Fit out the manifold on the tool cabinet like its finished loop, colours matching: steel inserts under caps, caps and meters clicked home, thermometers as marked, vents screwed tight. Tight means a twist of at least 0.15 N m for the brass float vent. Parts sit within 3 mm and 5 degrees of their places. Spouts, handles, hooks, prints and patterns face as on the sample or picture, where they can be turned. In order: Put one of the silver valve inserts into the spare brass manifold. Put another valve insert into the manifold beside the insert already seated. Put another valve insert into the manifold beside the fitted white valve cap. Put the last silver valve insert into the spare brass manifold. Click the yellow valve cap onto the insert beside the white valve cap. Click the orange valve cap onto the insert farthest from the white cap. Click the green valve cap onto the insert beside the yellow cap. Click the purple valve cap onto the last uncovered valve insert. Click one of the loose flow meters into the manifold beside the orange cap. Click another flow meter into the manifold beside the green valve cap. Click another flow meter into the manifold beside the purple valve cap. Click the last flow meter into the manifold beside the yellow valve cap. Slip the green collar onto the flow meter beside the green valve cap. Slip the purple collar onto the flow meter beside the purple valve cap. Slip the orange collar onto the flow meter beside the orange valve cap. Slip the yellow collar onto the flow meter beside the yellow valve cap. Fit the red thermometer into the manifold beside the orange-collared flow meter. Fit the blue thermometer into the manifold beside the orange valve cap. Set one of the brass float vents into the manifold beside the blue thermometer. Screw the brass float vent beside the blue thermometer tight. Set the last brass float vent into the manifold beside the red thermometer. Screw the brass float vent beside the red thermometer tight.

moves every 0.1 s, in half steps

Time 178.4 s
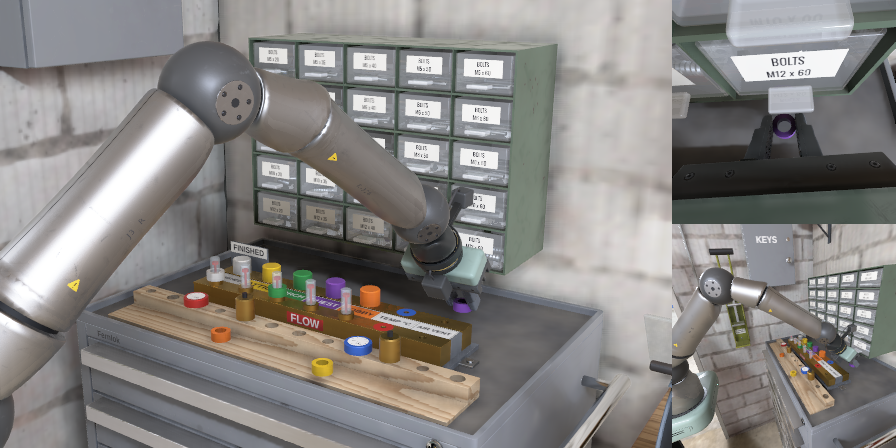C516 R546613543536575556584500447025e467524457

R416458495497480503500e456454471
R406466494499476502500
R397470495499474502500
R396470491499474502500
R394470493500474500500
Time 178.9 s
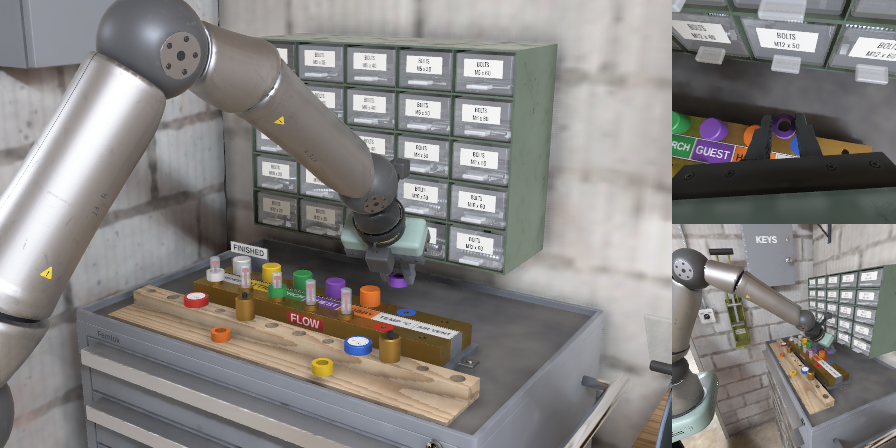C516 R523604541524576561593500464025e456512447

R396472494500474500500
R399476494502474501500
R409484494503476500500
R424494494503480500500
R450508498502486501500
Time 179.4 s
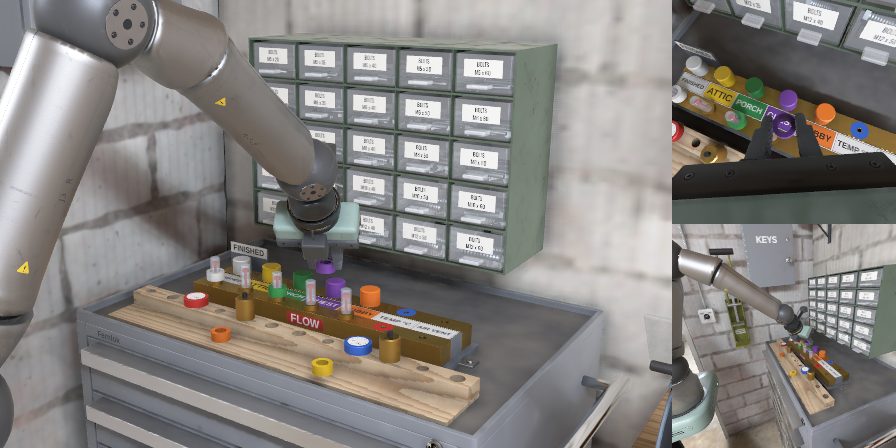C516 R494598539508574566599500488025e447506437

R474516500502492501500
R490512499
hold
hold
hold
R499506502
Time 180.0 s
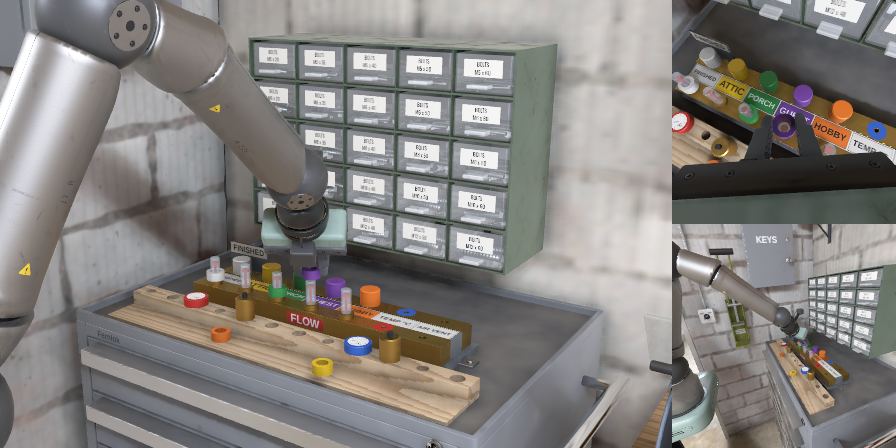C516 R491600539506574567600500491025e448506436

R499512502
R502518501
R502520501
R500526500
R500532500
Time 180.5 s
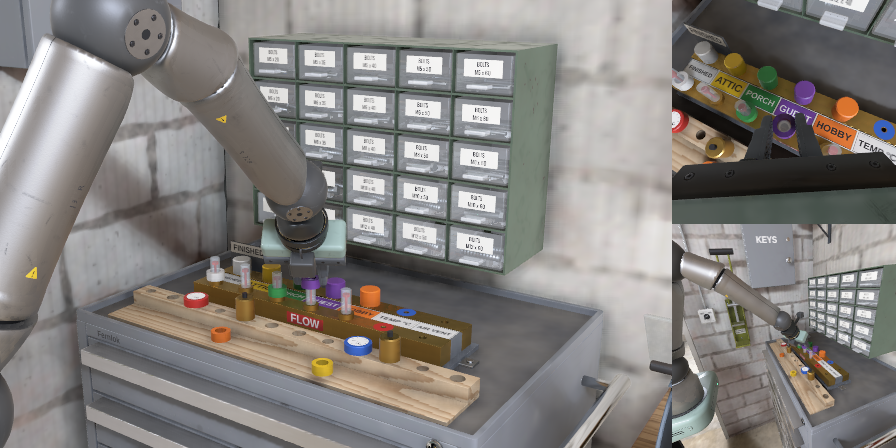C516 R490605539506574567600500491025e451507437

R501532498
R501528498
R500524500
R500518500
R500512500
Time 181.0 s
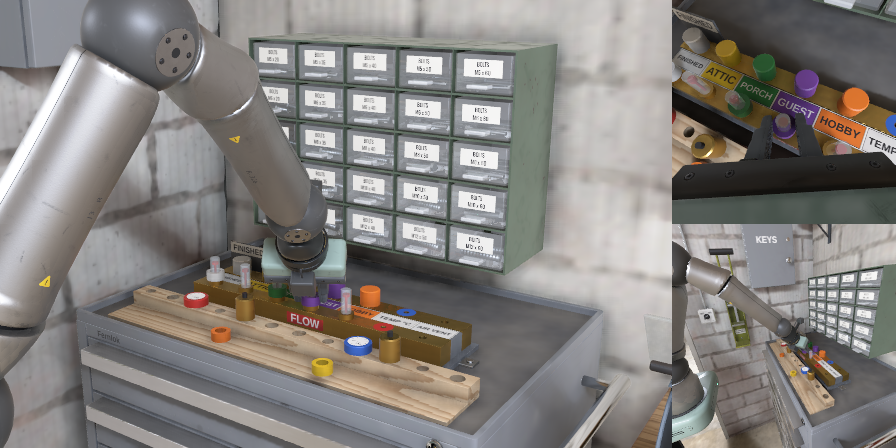C516 R490611539506574567600500491025e457510437

hold
R501506498497500500500
R501504498
R500502500
hold
